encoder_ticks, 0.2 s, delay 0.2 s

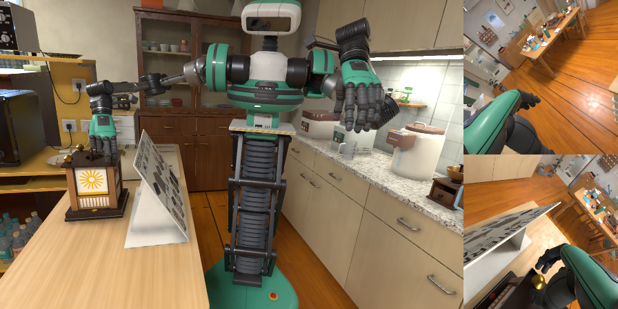R joints -30 70 32 97 89 -69 -40, 368 -503 1066, -12 -11 -99, 83 53 -16, 36, tips 15 21 124, 24 72 125, 6 72 125, -10 40 63, -21 39 57. L joints 61 33 -35 103 41 -103 37, 535 167 1268, 0 0 -100, -100 0 0, 96, tips 15 12 123, 21 -106 124, 4 -106 125, -13 -107 122, -28 -104 102. Torso joints 436. Base. Camera 1145 -35 1367, -95 -8 -32, -10 99 6
1701,2839,2411,3153,3059,1263,1595,36,15,21,124,24,72,125,6,72,125,-10,40,63,-21,39,57,2746,2419,1648,3218,2514,878,2474,96,15,12,123,21,-106,124,4,-106,125,-13,-107,122,-28,-104,102,436,0,0,2048

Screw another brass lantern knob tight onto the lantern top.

1762,2911,2316,3070,3208,1214,1307,32,15,24,124,24,69,125,6,70,125,-10,40,66,-22,40,59,2746,2420,1648,3219,2514,877,2475,96,15,12,123,21,-106,124,4,-106,125,-13,-107,122,-28,-104,102,436,0,0,2048
